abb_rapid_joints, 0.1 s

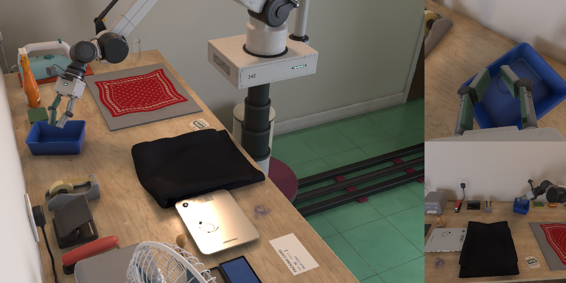R joints 80 56 129 27 53 140, 274 -914 988, 46 -54 -71, -77 -64 0, 20. Torso joints 399. Camera 1680 -1011 1825, -75 35 -56, 41 91 1
MoveAbsJ [80.5,55.8,129.1,26.9,52.6,140.4], vmax, fine, tool0;
g_MoveTo 19.7;
Set_torso [398.7];

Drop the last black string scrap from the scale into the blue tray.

MoveAbsJ [76.3,52.0,128.6,26.0,51.9,142.0], vmax, fine, tool0;
